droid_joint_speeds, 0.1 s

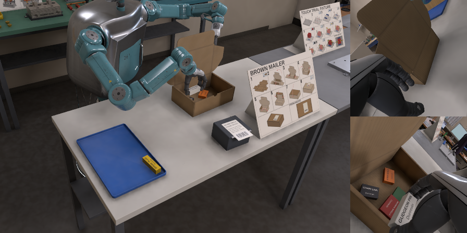R joints 72 29 -42 99 74 -88 -12, 538 -97 126, -1 0 -100, 41 91 0, 61, tips 16 9 124, 21 84 125, 4 85 125. L joints 59 70 -31 104 112 -75 -43, 480 298 149, 6 -16 -99, -33 93 -17, 36, tips 15 -21 125, 21 -72 126, 4 -72 125. Torso joints 219. Base. Camera 946 -1275 905, -31 74 -60, 90 42 6

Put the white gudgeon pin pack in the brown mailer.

[0.31, -0.65, -0.31, -0.62, -0.38, 0.11, 0.12, 0.52, 0.000, 0.000, 0.000, 0.000, 0.000, 0.000, 0.000, 0.000, 0.000, 0.00, 0.00, 0.00, 0.00, 0.00, 0.00, 0.00, 0.62, 0.000, 0.000, 0.000, 0.000, 0.000, 0.000, 0.000, 0.000, 0.000, 0.000, 0.000, 0.000, 0.00]
